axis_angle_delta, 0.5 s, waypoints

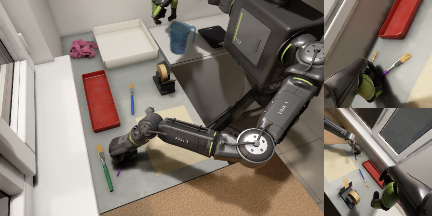R 355 -184 303, 9 2 -100, 94 33 9, 20, tips 17 22 106, 17 72 108, 6 43 74, -10 40 66, -22 39 59. L 635 144 -3, 10 18 -98, -89 45 -1, 0, tips 18 -35 105, 19 -56 107, 7 -44 64, -10 -41 57, -21 -40 52. Base. Camera 638 548 743, -23 -60 -77, -94 35 1

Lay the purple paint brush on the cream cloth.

right position: 0.0 0.0 0.0; gripper: 2.0; thumb: 0.0 0.0 0.0; index: -0.1 0.0 0.0; middle: 0.0 0.0 0.0; ring: 0.0 0.0 0.0; little: 0.0 0.0 0.0
left position: -0.1 0.0 1.4; rotation: 0.63 0.77 -0.08 0.1; thumb: 0.0 -0.1 0.0; index: 0.0 0.5 -0.2; middle: 0.0 -0.1 -0.1; ring: 0.0 -0.2 -0.1; little: 0.0 -0.1 -0.1
base: 0.0 0.0 0.0
